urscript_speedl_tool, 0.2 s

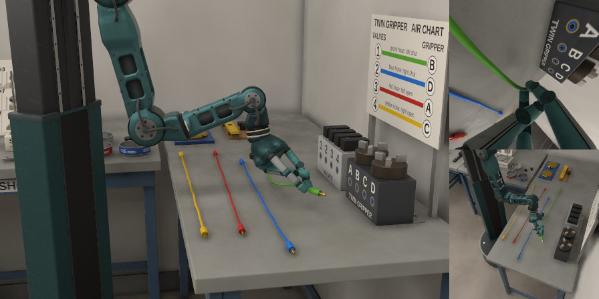R 178 461 1323, 64 60 -48, 48 -80 -36, 21, tips 0 35 135, 10 6 159, -8 5 157. Base. Camera 526, 0 27 96, 100 1 0

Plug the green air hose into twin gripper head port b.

speedl(in_tool([0.042, 0.040, -0.010, 0.01, 0.59, -0.43]), a=5)
rq_move(244)
set_thumb([0.000, 0.000, 0.000])
set_index([0.000, 0.000, 0.000])
set_middle([0.000, 0.000, 0.000])
set_base([0.000, 0.000, 0.00])
